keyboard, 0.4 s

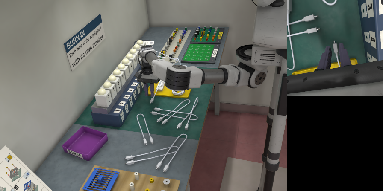R -82 868 1303, -6 98 -16, -93 1 37, 20. Base. Camera 926, -7 56 83, 99 13 0

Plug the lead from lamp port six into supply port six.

> d6 f32 w9 e2
